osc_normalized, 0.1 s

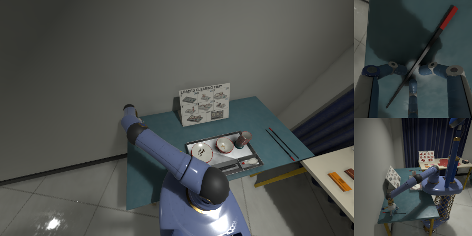R 594 310 786, 1 -2 -100, -14 -99 2, 26, tips 0 -21 133, 18 11 133, -18 11 133. Base. Camera 14 134 1601, 61 -14 -78, -23 -97 0

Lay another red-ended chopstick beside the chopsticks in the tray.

[-0.001, 0.000, -0.006, 0.000, 0.000, 0.000, 0.63, 0.000, 0.000, 0.000, 0.000, 0.000, 0.000, 0.000, 0.000, 0.000, 0.000, 0.000, 0.000]
